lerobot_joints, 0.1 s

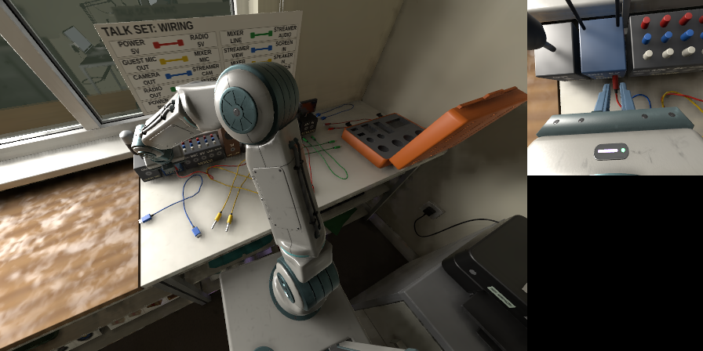R joints -12 23 32 105 -47 38 66, 547 302 68, 49 6 -87, 12 -99 0, 17. Torso joints 319. Base. Camera -2 126 547, 62 -21 -75, -32 -95 0
{"j1.pos": -11.8, "j2.pos": 23.1, "j3.pos": 32.0, "j4.pos": 104.6, "j5.pos": -46.9, "j6.pos": 38.4, "j7.pos": 65.5, "grip.pos": 16, "t1.pos": 318.9, "forward.pos": 0.0, "left.pos": 0.0, "turn_left.pos": 0.0}

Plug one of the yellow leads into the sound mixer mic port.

{"j1.pos": -2.8, "j2.pos": 16.6, "j3.pos": 38.8, "j4.pos": 112.1, "j5.pos": -39.5, "j6.pos": 32.0, "j7.pos": 49.3, "grip.pos": 16, "t1.pos": 318.9, "forward.pos": 0.1, "left.pos": 0.0, "turn_left.pos": 0.0}
